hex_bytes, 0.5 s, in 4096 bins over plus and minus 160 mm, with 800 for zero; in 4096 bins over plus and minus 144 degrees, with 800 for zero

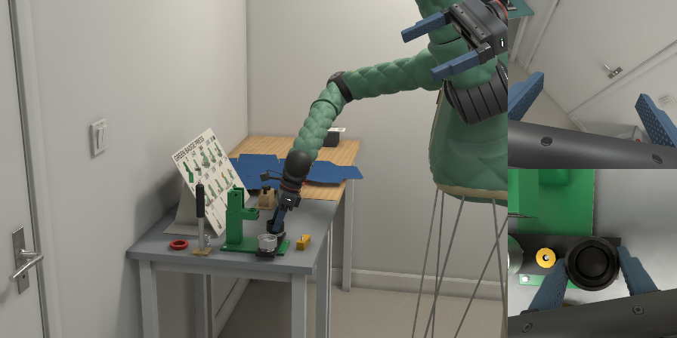R 61 784 2072, -33 94 0, -3 -1 100, 57. L 274 139 1142, -91 40 -4, -22 -41 89, 110. Base. Camera 842, 0 28 96, 100 1 0

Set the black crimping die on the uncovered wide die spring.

7F17FA8218008008005A8800800800800800800000800800800
